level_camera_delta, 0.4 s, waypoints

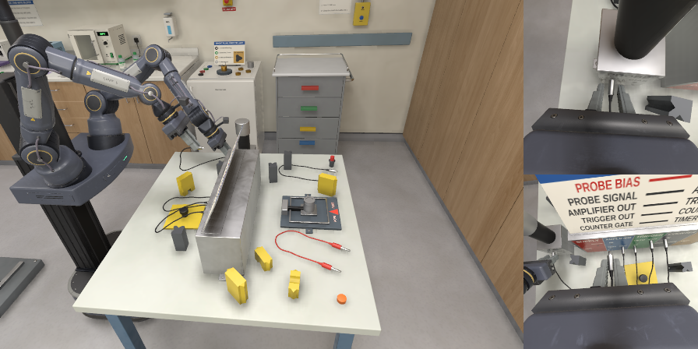R -255 513 943, 55 84 -5, -10 0 -100, 10. L -167 698 1181, 54 84 -6, -10 0 -99, 25. Base. Camera 1574, -2 57 82, 100 4 0

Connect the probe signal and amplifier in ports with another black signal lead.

R514608499500500500490 L462433504500500500500 B500500500
